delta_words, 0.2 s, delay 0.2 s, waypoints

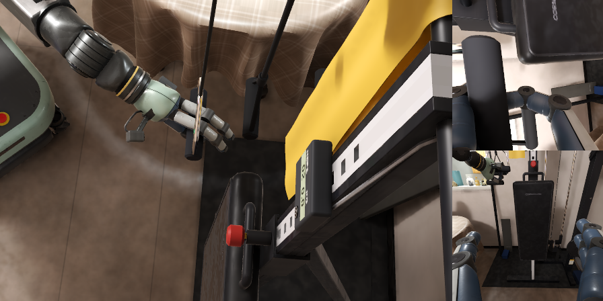R -424 1025 229, 100 7 -3, -3 -3 -100, 126, tips 0 -75 146, 12 74 147, -12 74 147. L 74 954 347, 82 39 -43, -34 92 18, 2, tips 0 -21 111, 12 -40 147, -12 -42 146. Camera 2117, 10 94 33, 99 -10 0

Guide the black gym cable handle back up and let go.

R right 1 down 1 tipaway 0 L up 73 near 1 tipnear 1 tipright 1 close 2t500497494i500502499m500506501
